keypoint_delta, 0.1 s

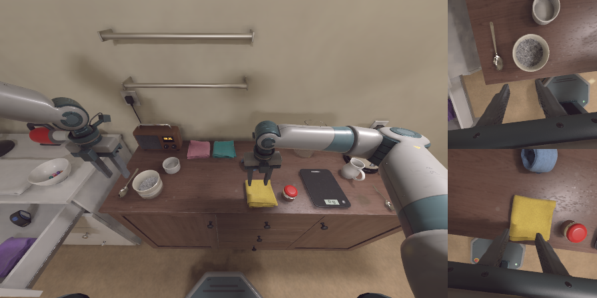R 145 549 360, 5 100 0, 100 -5 1, 57. L -402 463 339, 0 100 0, 100 0 0, 56. Base. Head 0 44. Camera 789, 0 70 72, 100 0 0

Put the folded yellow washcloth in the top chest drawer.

R497519503501500500501499500 L500500500
